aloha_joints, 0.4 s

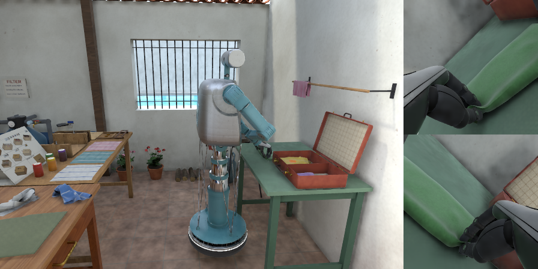R joints 48 5 -107 88 -4 -84 107, 371 39 24, 17 0 -98, 98 1 17, 0, tips 14 37 124, 23 50 125, 3 51 125. L joints 37 53 -93 111 -19 -60 102, 371 230 24, 18 0 -98, -98 -1 -18, 0, tips 14 -37 125, 21 -52 126, 3 -50 124. Torso joints 400. Base. Camera -259 -1620 682, 8 96 -27, 100 -8 0
[0.638, 0.933, -1.622, 1.943, -0.338, -1.047, 1.782, 0.00, 0.014, -0.037, 0.125, 0.021, -0.052, 0.126, 0.003, -0.050, 0.124, 0.845, 0.081, -1.871, 1.531, -0.065, -1.459, 1.874, 0.00, 0.014, 0.037, 0.124, 0.023, 0.050, 0.125, 0.003, 0.051, 0.125, 0.400, 0.000, 0.000, 0.000]

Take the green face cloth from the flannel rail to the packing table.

[0.633, 0.938, -1.622, 1.951, -0.339, -1.049, 1.783, 0.00, 0.017, -0.059, 0.116, 0.020, -0.039, 0.120, 0.004, -0.048, 0.122, 0.842, 0.081, -1.871, 1.537, -0.065, -1.466, 1.874, 0.00, 0.017, 0.058, 0.116, 0.020, 0.040, 0.120, 0.004, 0.047, 0.122, 0.400, 0.000, 0.000, 0.000]
